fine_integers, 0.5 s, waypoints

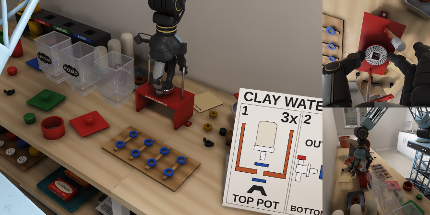R 768 137 123, 1 0 -100, 96 29 1, 51, tips 0 -38 176, 30 95 176, 0 36 178, -30 103 173. Camera 22 -457 728, 62 51 -59, 64 -76 2
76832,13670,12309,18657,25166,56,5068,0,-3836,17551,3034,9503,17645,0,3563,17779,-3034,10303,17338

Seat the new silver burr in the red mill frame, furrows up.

76869,13702,11185,18659,25156,69,3618,0,-2127,17117,3034,9572,17582,0,874,16995,-3034,10820,16979
